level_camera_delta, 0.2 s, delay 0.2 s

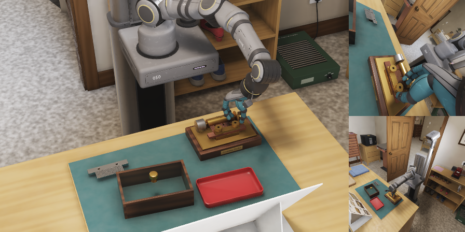R 145 1111 1294, 9 99 -8, -74 12 66, 29, tips 13 19 105, 20 60 105, 5 61 105. Base. Camera 1221, -2 65 76, 100 3 0

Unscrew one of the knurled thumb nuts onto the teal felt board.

R500518500500500500501t500500500i500500500m500500500
